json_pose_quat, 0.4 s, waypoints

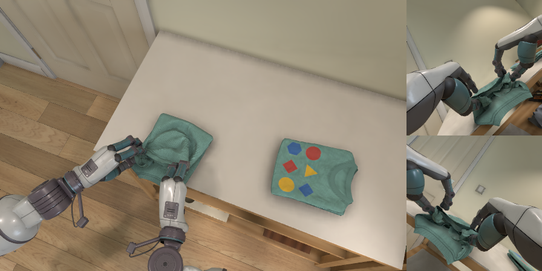R 732 -8 835, 72 18 -67, 65 17 74, 18, tips 21 38 153, 30 78 155, 6 76 154. L 737 131 836, 67 -35 -66, -59 29 -75, 19, tips 21 -39 153, 30 -79 154, 6 -78 155. Base. Camera 527 -227 1743, 34 21 -92, 40 -92 -6
{"right": {"position": [0.732, -0.008, 0.835], "rotation": [0.249, 0.560, 0.723, 0.319], "gripper": 0.018, "thumb": [0.021, 0.038, 0.153], "index": [0.030, 0.078, 0.155], "middle": [0.006, 0.076, 0.154]}, "left": {"position": [0.737, 0.131, 0.836], "rotation": [0.212, -0.477, 0.776, -0.355], "gripper": 0.019, "thumb": [0.021, -0.039, 0.153], "index": [0.030, -0.079, 0.154], "middle": [0.006, -0.078, 0.155]}, "base": [0.000, 0.000, 0.000]}

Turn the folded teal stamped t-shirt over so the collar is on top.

{"right": {"position": [0.733, -0.007, 0.839], "rotation": [0.248, 0.560, 0.723, 0.319], "gripper": 0.027, "thumb": [0.021, 0.034, 0.153], "index": [0.030, 0.081, 0.155], "middle": [0.006, 0.081, 0.155]}, "left": {"position": [0.737, 0.130, 0.841], "gripper": 0.027, "thumb": [0.021, -0.034, 0.154], "index": [0.030, -0.081, 0.155], "middle": [0.006, -0.081, 0.154]}}
